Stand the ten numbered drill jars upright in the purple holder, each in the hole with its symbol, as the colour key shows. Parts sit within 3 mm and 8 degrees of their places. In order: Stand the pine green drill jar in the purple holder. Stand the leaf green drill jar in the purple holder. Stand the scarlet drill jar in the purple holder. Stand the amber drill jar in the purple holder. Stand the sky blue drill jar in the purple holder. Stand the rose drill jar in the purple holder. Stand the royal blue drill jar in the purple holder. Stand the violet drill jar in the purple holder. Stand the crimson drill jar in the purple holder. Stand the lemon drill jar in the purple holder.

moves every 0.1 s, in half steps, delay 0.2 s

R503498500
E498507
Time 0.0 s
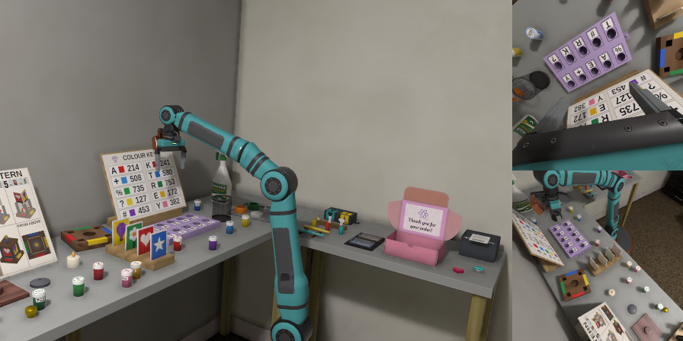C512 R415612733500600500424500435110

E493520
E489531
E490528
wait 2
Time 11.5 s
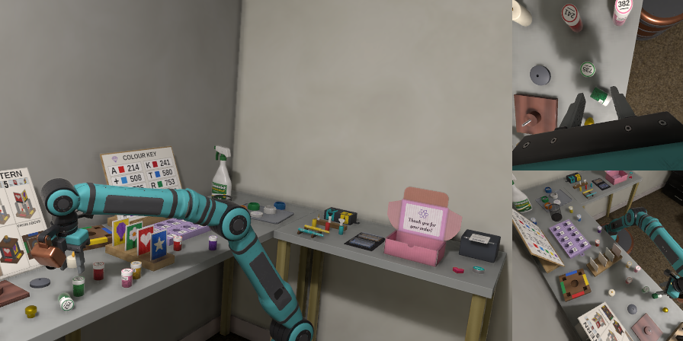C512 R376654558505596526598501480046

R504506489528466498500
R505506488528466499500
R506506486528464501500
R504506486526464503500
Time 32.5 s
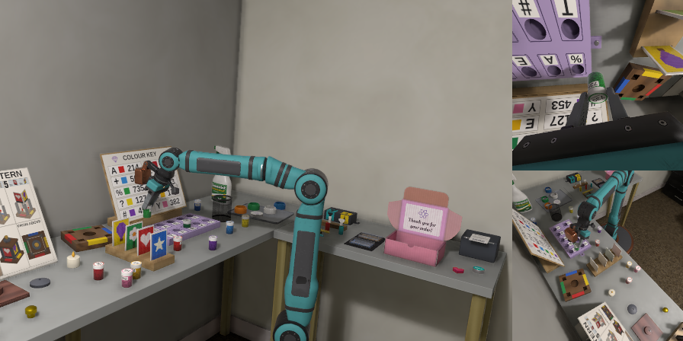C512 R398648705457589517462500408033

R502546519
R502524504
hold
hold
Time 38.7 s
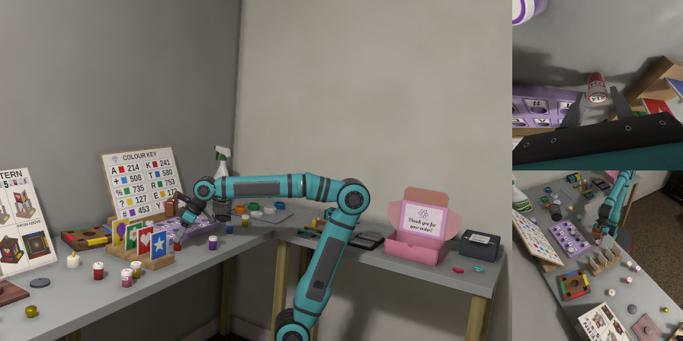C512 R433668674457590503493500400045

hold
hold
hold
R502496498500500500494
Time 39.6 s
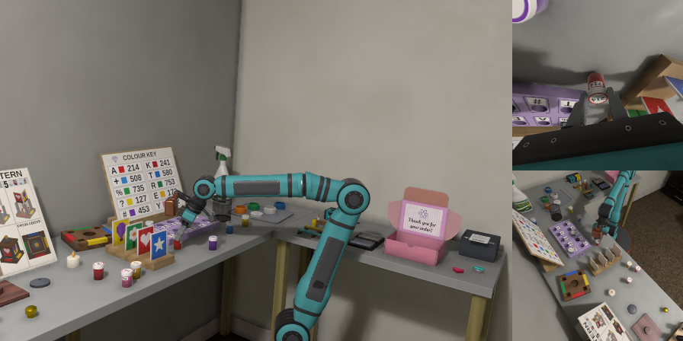C512 R433664675458590503493500400033

R459418578500518500500
R449446598500524500500
R443470609502526500500
R442490614502528500500
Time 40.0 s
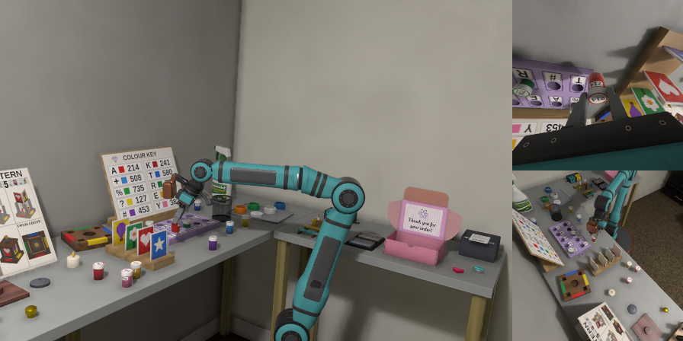C512 R427649686458591506484499401033

R440498616502528502500
R441508618502528501500
R443520615503528501500
R450540600502524499500
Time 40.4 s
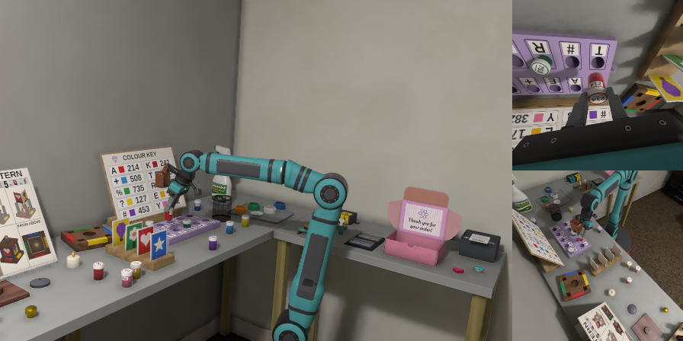C512 R416647707460591513467499405033

R461556577502520499500
R477556546503512501500
R493546521
R502524504
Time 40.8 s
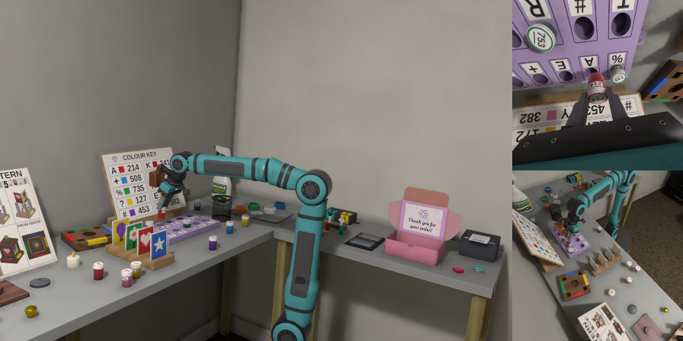C512 R407655724463591519454500411033

hold
R502500499
hold
hold
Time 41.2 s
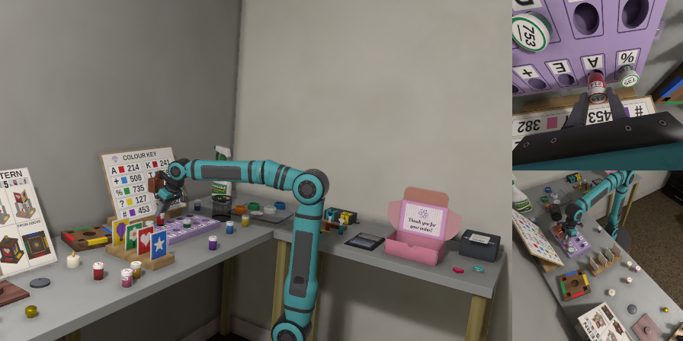C512 R406660726463590520453500412033

hold
R502498499
R504502498
R504506498
R504508500
R503508501
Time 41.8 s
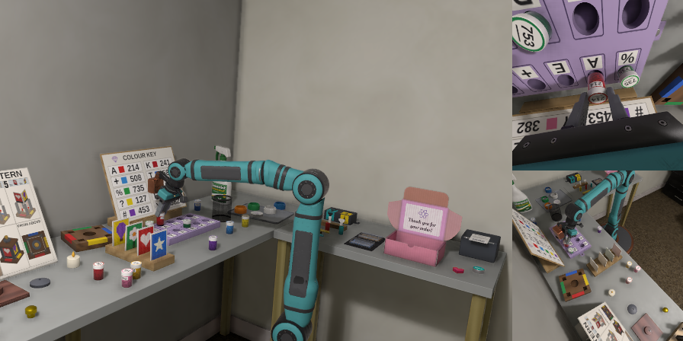C512 R406660726463590520453500412033

R502510499
R502510499
R502510499
R503508501
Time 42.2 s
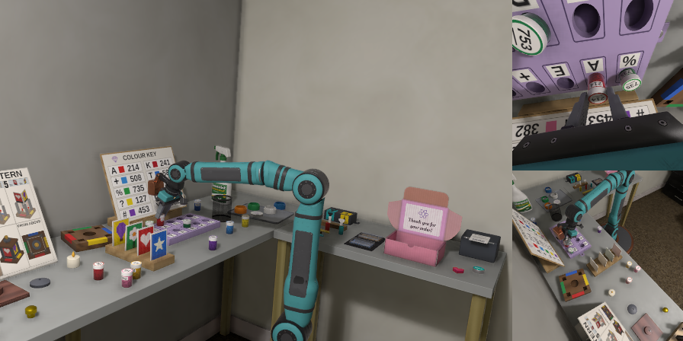C512 R406663726463591520453500412033

R502508499
R502508499
R504510498
R504510500
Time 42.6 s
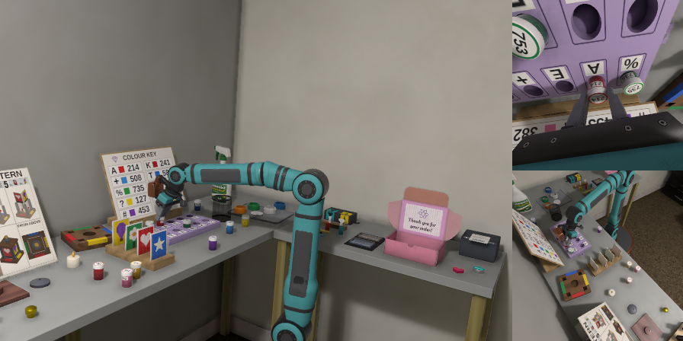C512 R406665726463590520453500412033

R503510501
hold
R502500499
R502500499
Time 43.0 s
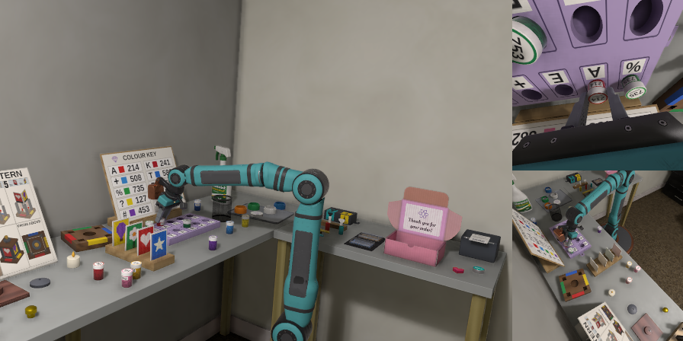C512 R406667726462590520453500412033

hold
hold
R502498499
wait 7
R502498499500500500510
R502498499500500500508
hold
hold
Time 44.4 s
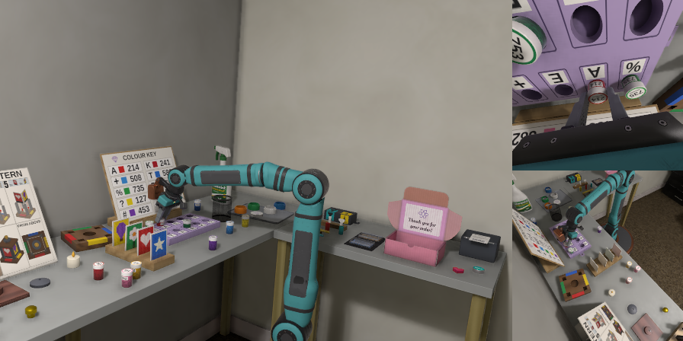C512 R406667726463591520453501412041

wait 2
R502484499
R503470496
R503452485500498500500
R504444466500494500505
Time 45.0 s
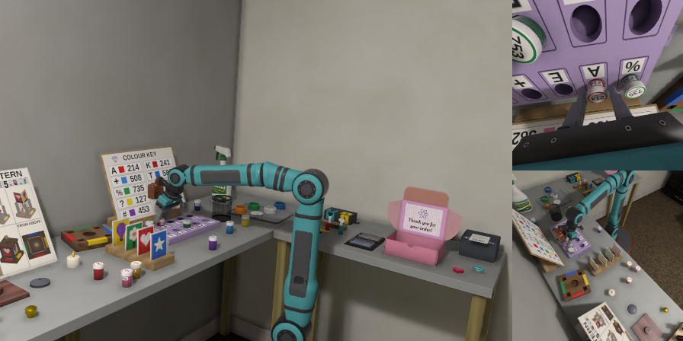C512 R406665726463590520453500412041

R504442435500488500500
R506448402500484500500
R506452381499480503500
R506456374499478503500
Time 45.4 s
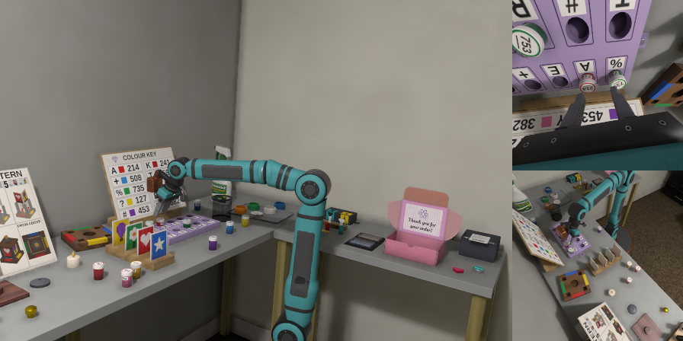C512 R407655715462591518458501409046

R507460371498476501500
R506464369500476500500
R504466368500476500500
R505466369498476501500
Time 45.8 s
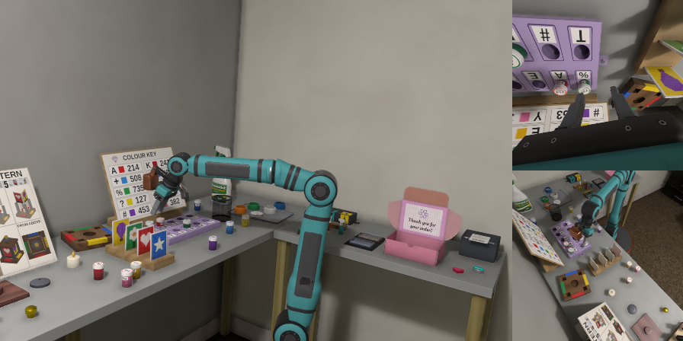C512 R407648692459590513472501404046

R507468368498476500500
R506472368498476500500
R506478365498476500500
R505484364498476500500
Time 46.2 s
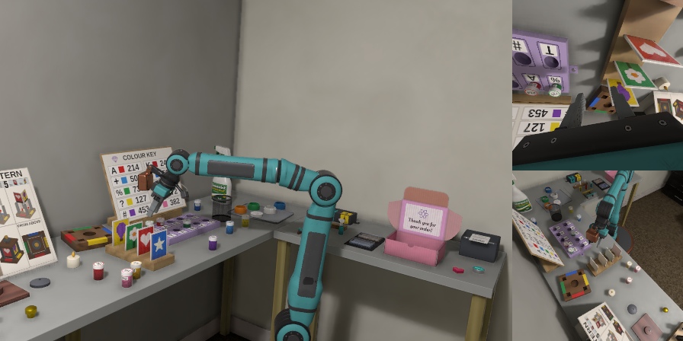C512 R408642667457590507486501401046

R504492365498476500500
R503500364498474502500
R502514364498474502500
R504526366498474500500
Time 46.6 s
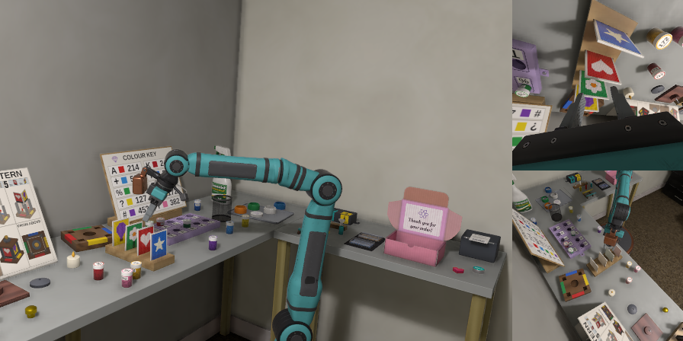C512 R409641643457590500502501400046

R507542372498476500500
R509556380498476500500
R510572396498480500500
R508578416498482500500
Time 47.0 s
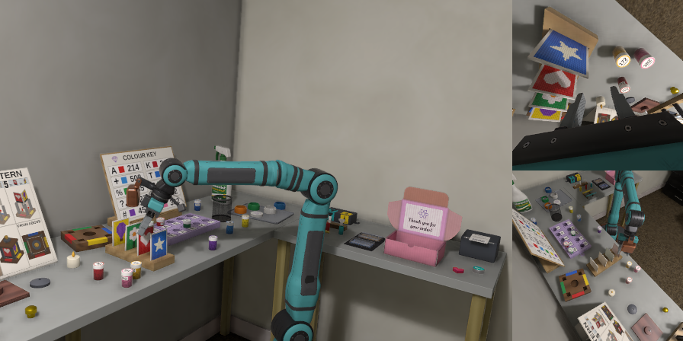C512 R409647619457590493517501401046

R503568445
R499548469498494500500
R497526487
R499510496
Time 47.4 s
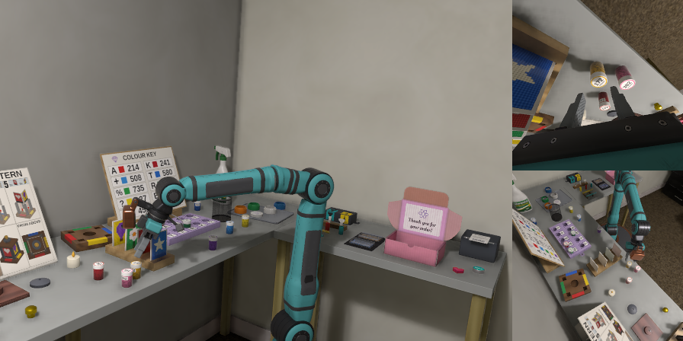C512 R410660607458590489525500403046

hold
hold
hold
R502510499
R502522499
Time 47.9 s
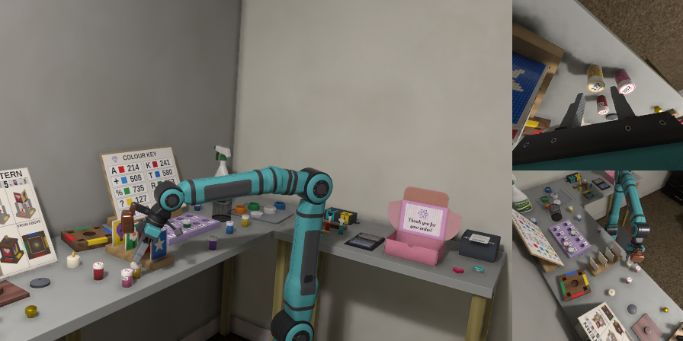C512 R409662607458590489525500403046

R504530499
R504528501
R504518501
R502510501
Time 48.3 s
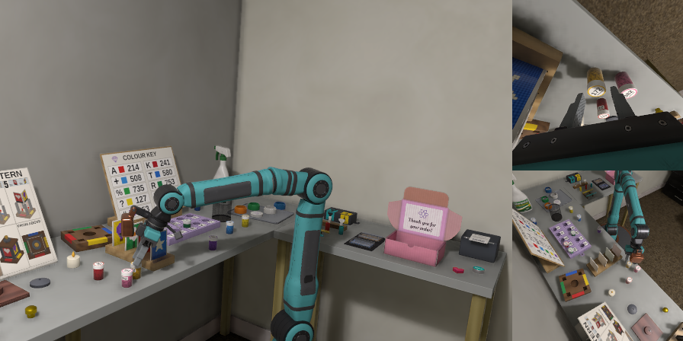C512 R409666607458590489525500403046

hold
hold
R502496499499500502482
hold
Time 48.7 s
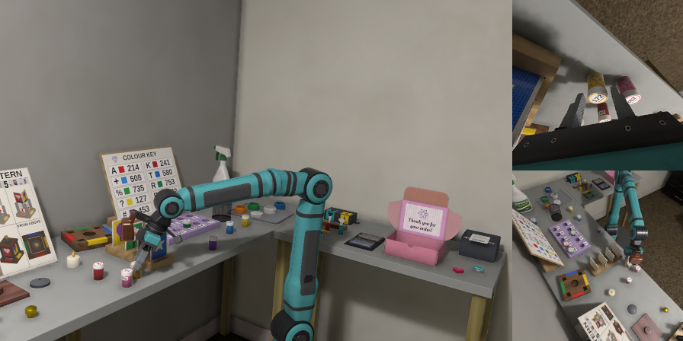C512 R409668607458590489525500403046

hold
hold
R504496501
R504484501500500500494
R503466503
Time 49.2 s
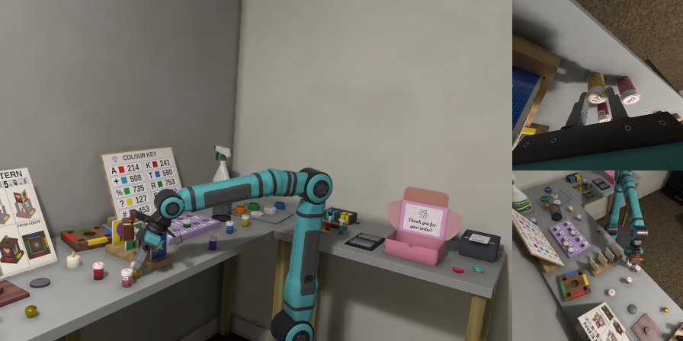C512 R409668607457590489525500403034

R499434510500502500500
R496410522500504500500
R494390540500510500500
R492388556501514502500
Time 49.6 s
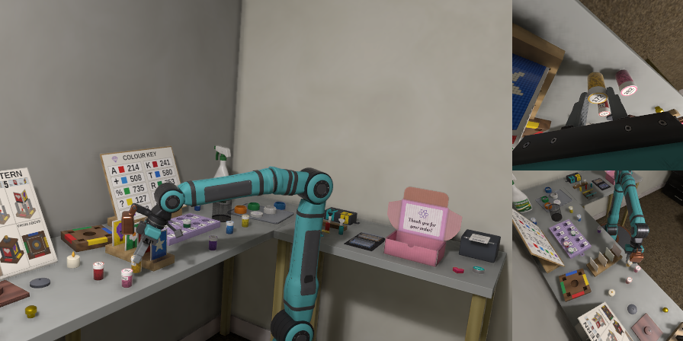C512 R409658608458590489524499403033

R493394576501518502500
R494406589502520502500
R498422605500522500500
R502436615500522500500
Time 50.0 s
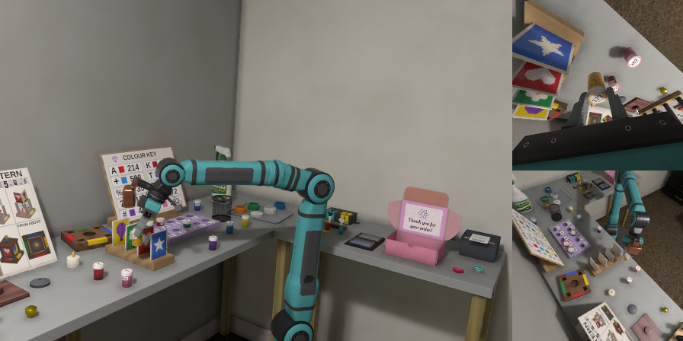C512 R407639621456590493514500401033

R507454623500522502500
R509472627502524502500
R511488631502524500500
R510500632502522500500
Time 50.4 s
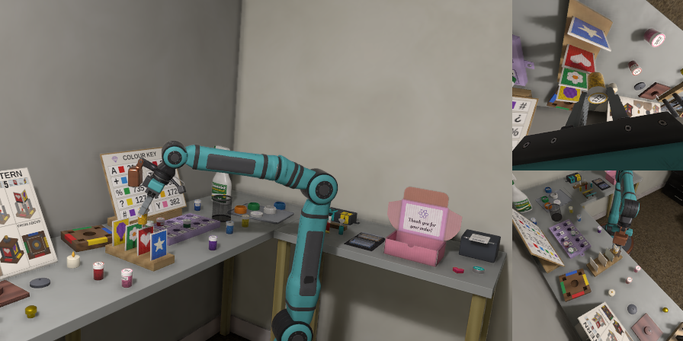C512 R407630643455589499500499400033

R513510634502522500500
R513518631502522500500
R514524629502522500500
R512528630502522500500
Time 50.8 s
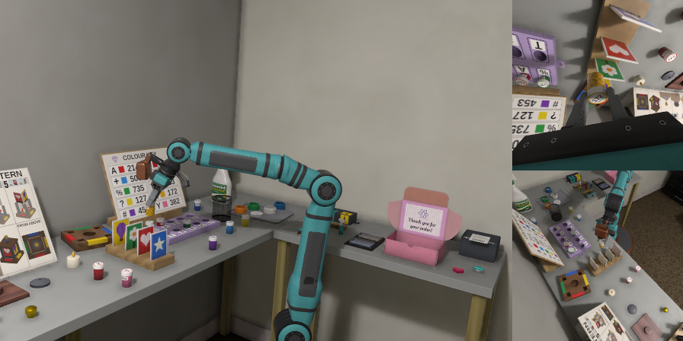C512 R409631667456590505486499401033

R515530629502522500500
R515530630502522500500
R513530629502520500500
R513534627502520499500
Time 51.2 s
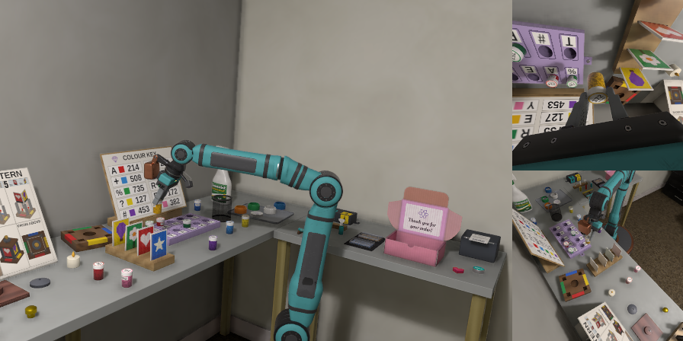C512 R411636691457590511473499404033

R513536628502522499500
R513538627502522499500
R512542624502520499500
R513550621502520499500
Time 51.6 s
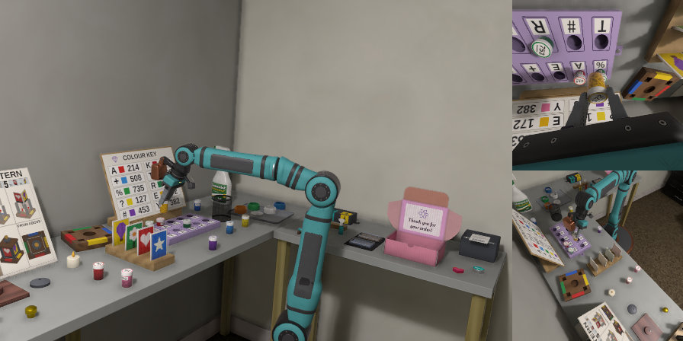C512 R413643715460590517460499408033

R513560609500518500500
R510566591500516500500
R508558557
R503546526
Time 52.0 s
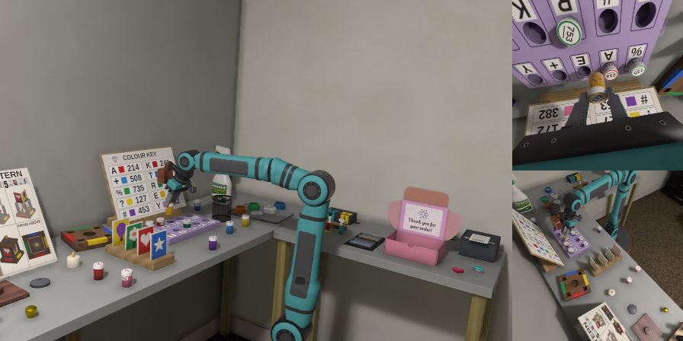C512 R415653735462590521450499413033

R501526506
hold
R502502499
hold
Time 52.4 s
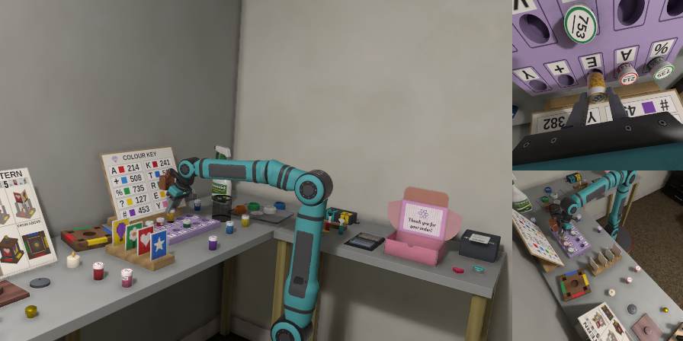C512 R415660739462590522449500414033

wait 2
R503500501
R503502501
R502504499
R502506499
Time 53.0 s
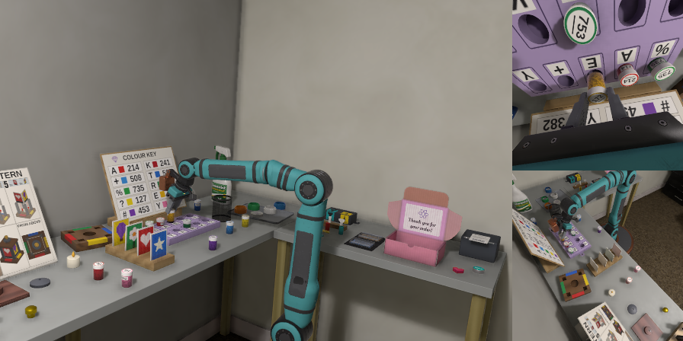C512 R415660739462590522449500414033

R502508499
R502510499
R502510499
R503510498
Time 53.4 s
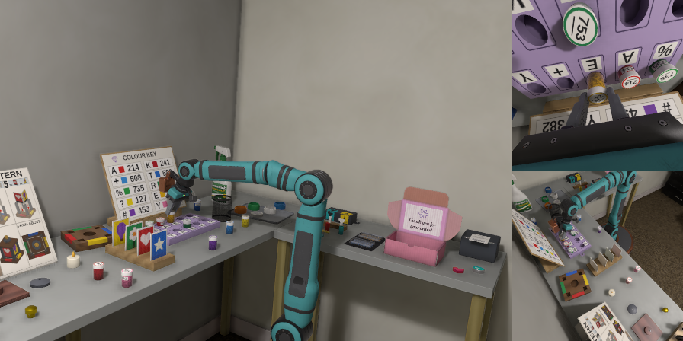C512 R415662739462590522449500414033

R504510500
R502510499
R502510499
R502510499
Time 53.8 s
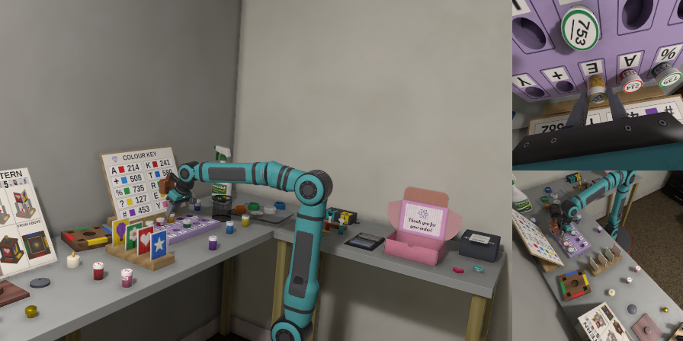C512 R415664739462590522449500414033

R502510499
R502508499
hold
hold
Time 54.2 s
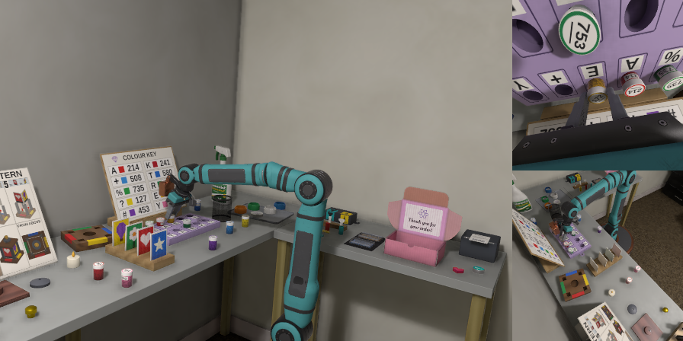C512 R415667739462590522449500414033

R503500501500500500510
R503500501500500500508
hold
hold
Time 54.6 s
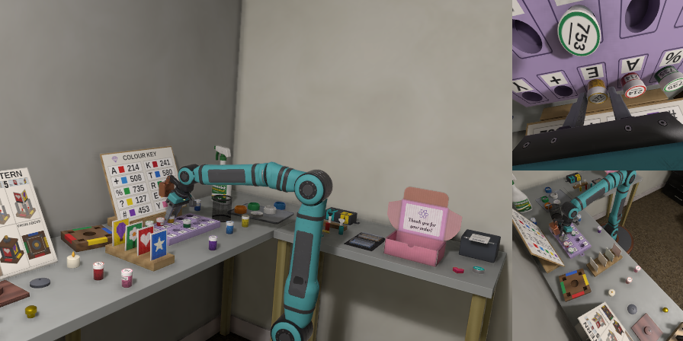C512 R415667739462590522449500414041

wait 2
R502484499
R503470498
R511456498500502500500
R523450496500502500504
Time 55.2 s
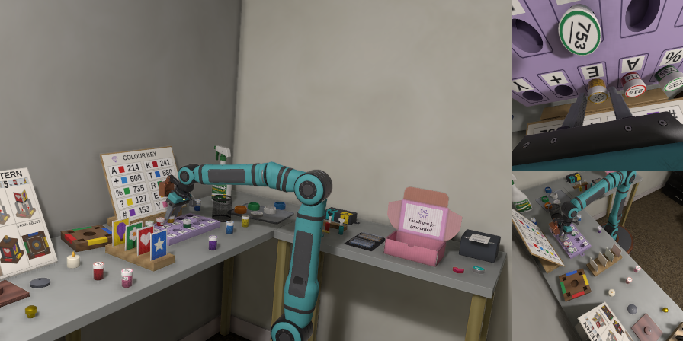C512 R415665739462590522449500414041

R552456494500504500500
R583468489500508500500
R609478487500510500500
R622486486499512498500
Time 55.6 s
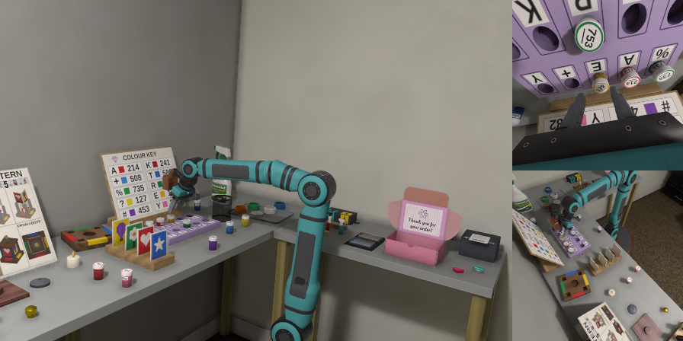C512 R423658738463590523446500416045

R625492487499512498500
R625496487499512498500
R626498486500512497500
R626498486500512497500
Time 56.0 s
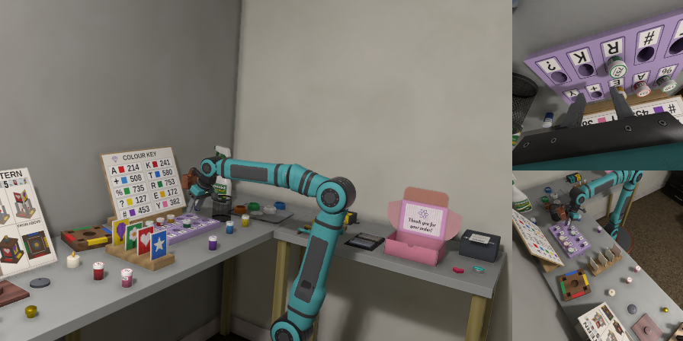C512 R445656736465590525440499420045

R627502485500512497500
R624504488499512498500
R609510490499510498500
R590516493500508497500
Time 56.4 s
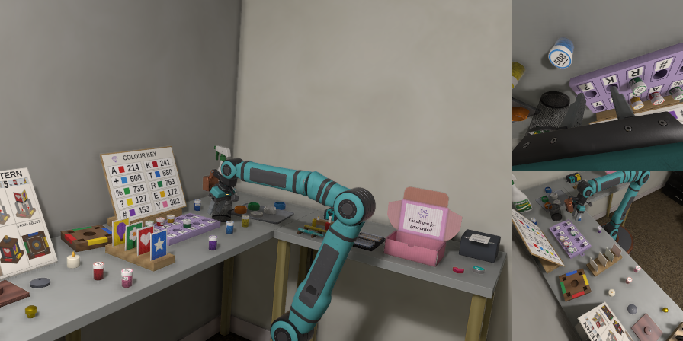C512 R469656733468591527434499424045

R558524496500506497500
R531524501
R508518503
hold
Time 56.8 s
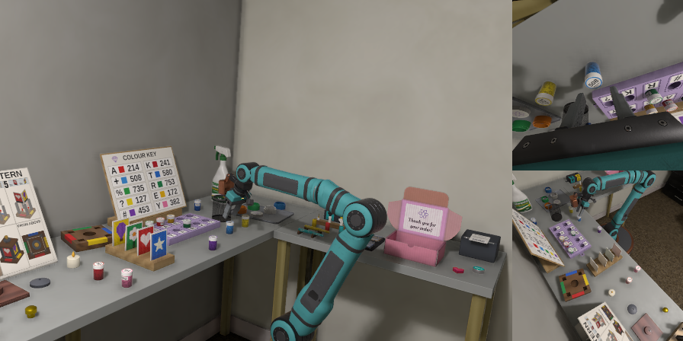C512 R481660732470591528431500427045

R500500500
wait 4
R499500499
hold
hold
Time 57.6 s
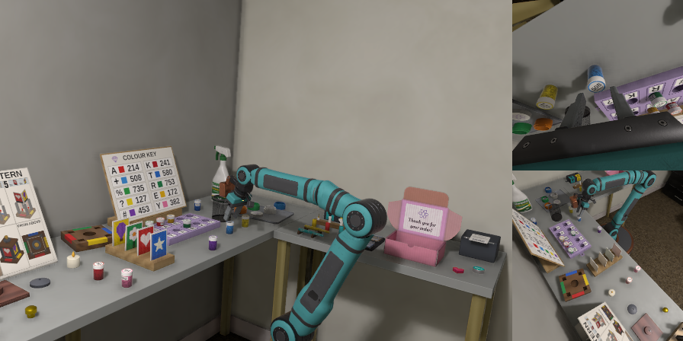C512 R481662733470591528431500427045

R500498500
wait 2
R501512499
R501524499
R501532499
R501528499
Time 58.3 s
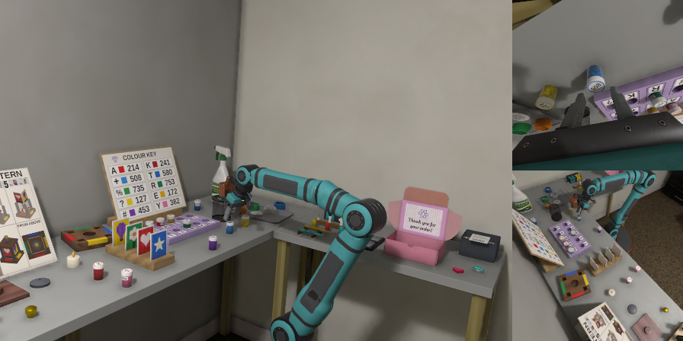C512 R481663733470591528431500427045

R500518500
R500510500
hold
hold
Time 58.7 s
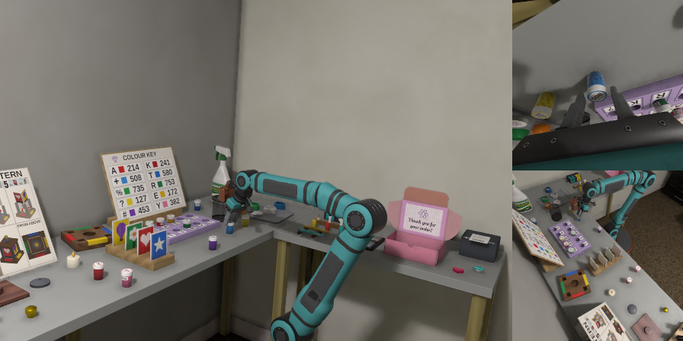C512 R481668733470591528431500427045

R501498499500500500483
hold
hold
hold
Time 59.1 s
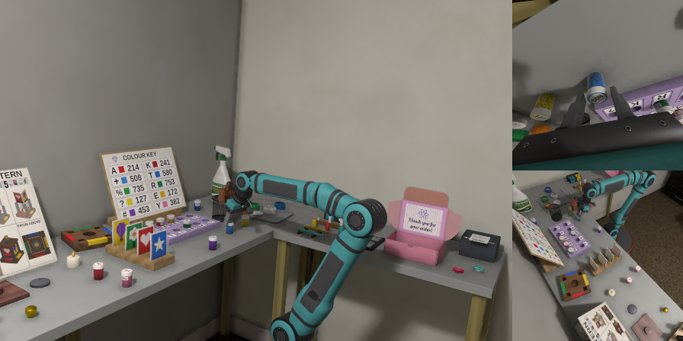C512 R481668733470591528431500427034

hold
R501486499500500500495
R499472499
R489446503
R476424506
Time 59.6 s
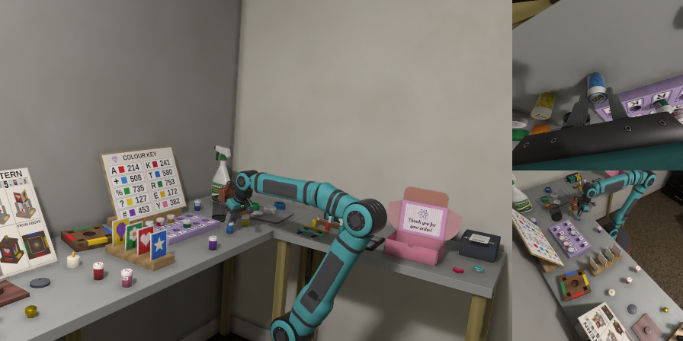C512 R481666733470591528431500427033

R454414516500496500500
R433418522500494500500
R410438530500492500500
R396460535500492500500
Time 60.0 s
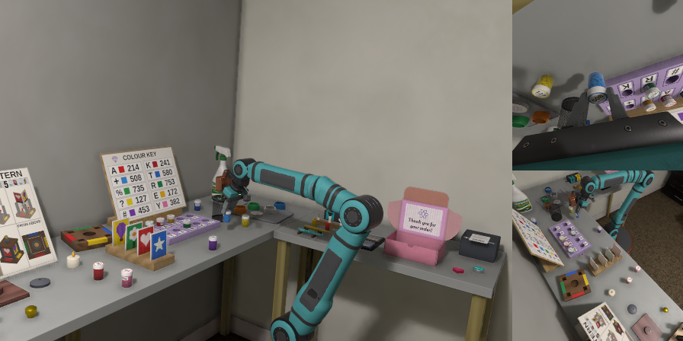C512 R474652735470591528433500426033

R389480538501490501500
R387492537501490502500
R388498534500490503500
R388504534500490503500
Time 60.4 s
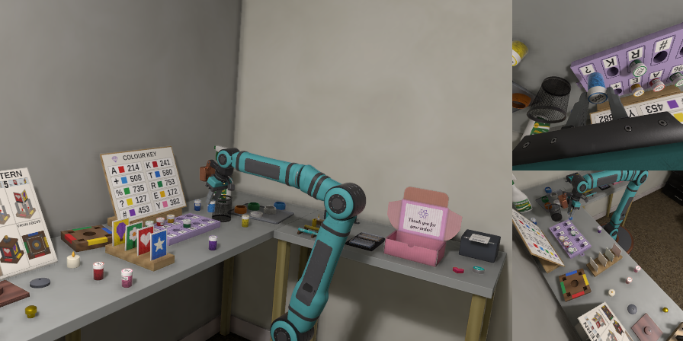C512 R454647742469591526437501422033

R390514536501490502500
R395526534500490500500
R411542528500492500500
R434552520
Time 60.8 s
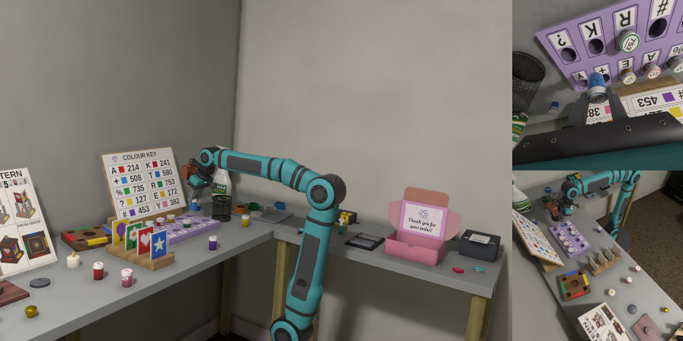C512 R433650749467591524442500419033

R464550511501498502500
R486538505
R500520500
hold
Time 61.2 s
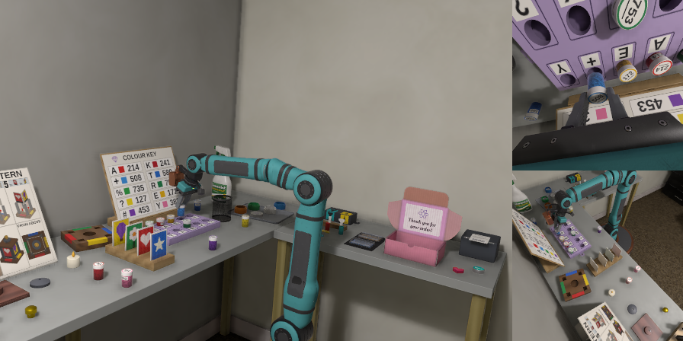C512 R424659752466591523444500417033

hold
hold
hold
hold
R502496499
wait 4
R503500501498498501500
R503504501
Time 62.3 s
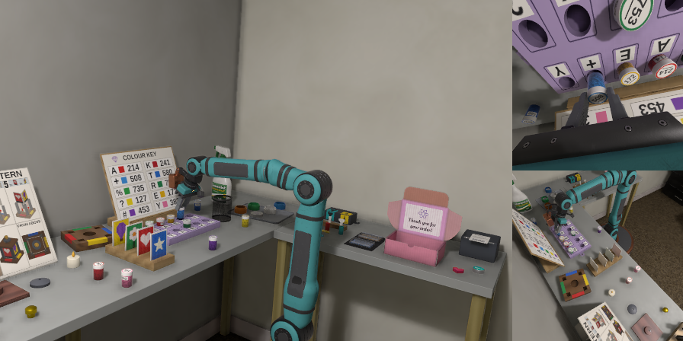C512 R424660752466591523444500417033

R503508501
R502508499
R502508499
R502508499
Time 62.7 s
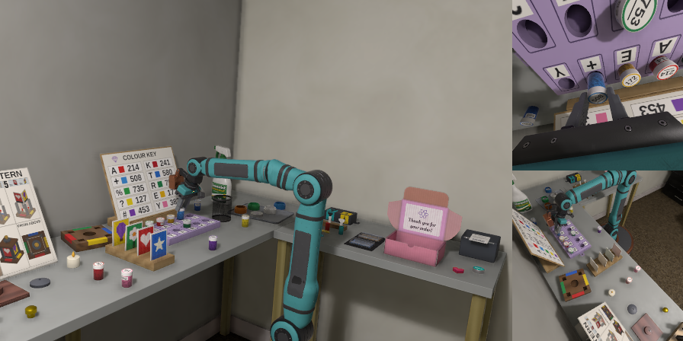C512 R424661752465591522445499417033

R502510499
R502510499
R502510499
R502510499
